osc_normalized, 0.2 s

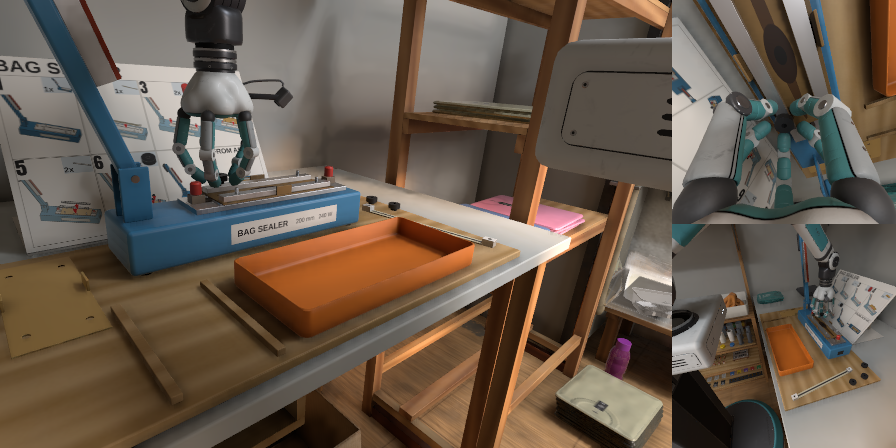R 628 234 114, 0 0 -100, -25 97 0, 35, tips 0 -26 146, 24 -8 146, 15 21 147, -15 21 146, -24 -8 147. Base. Camera 34 494 264, 72 -61 -33, -63 -78 6

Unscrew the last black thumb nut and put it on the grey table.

[-0.004, -0.002, 0.001, -0.002, 0.000, -0.635, 0.54, 0.000, 0.000, 0.000, 0.000, 0.000, 0.000, 0.000, 0.000, 0.000, 0.000, 0.000, 0.000, 0.000, 0.000, 0.000, 0.000, 0.000, 0.000]
